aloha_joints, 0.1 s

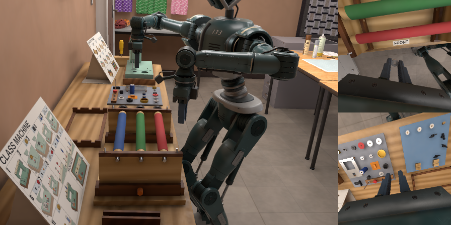R joints 103 75 -96 127 -83 93 -109, 350 -298 232, 0 1 -100, 33 94 1, 21. L joints 101 72 -100 104 -86 91 -8, 425 375 216, -1 0 -100, -64 -77 1, 19. Torso joints 386. Base. Camera 921 1309 651, -40 -84 -37, -91 41 5
[1.771, 1.258, -1.739, 1.822, -1.498, 1.586, -0.135, 0.17, 1.789, 1.302, -1.670, 2.208, -1.456, 1.619, -1.895, 0.19, 0.386, 0.000, 0.000, 0.000]

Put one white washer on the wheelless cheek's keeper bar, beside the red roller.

[1.751, 1.243, -1.728, 1.626, -1.513, 1.586, -0.177, 0.12, 1.789, 1.302, -1.671, 2.207, -1.457, 1.619, -1.896, 0.19, 0.386, 0.000, 0.000, 0.000]
